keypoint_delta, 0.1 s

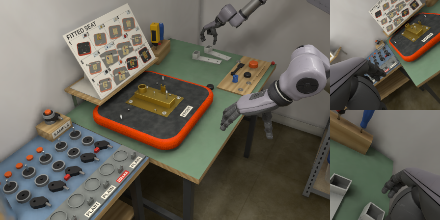R 238 825 1710, 0 100 0, -74 0 68, 63, tips 15 8 124, 24 85 125, 5 85 125, -11 40 66, -27 38 59. L 210 568 631, -4 100 -8, 87 0 -49, 96, tips 15 12 123, 26 -105 124, 5 -106 125, -16 -106 122, -40 -102 103. Base. Camera 893, -2 62 79, 100 3 0

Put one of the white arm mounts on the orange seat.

R500512501493500507507500493t500506500i500495500m500495500r500500499l500500500 Lt500500500i500500500m500500500l500500500
